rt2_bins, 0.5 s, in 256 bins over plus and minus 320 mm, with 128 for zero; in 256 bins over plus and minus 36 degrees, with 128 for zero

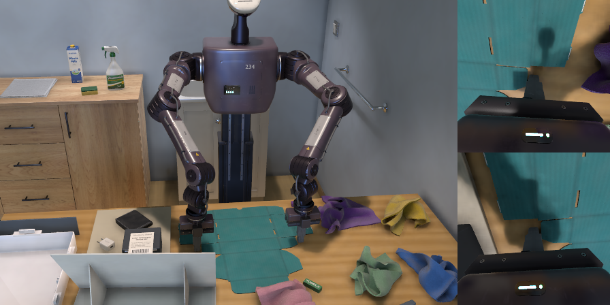R 597 -176 12, 0 -1 -100, -8 100 -1, 0. L 566 187 12, 0 1 -100, -9 100 1, 0. Base. Camera 1869 -144 1067, -88 5 -48, 5 100 1

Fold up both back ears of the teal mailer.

0 128 132 137 128 128 128 254 128 124 137 128 128 128 255 128 128 128
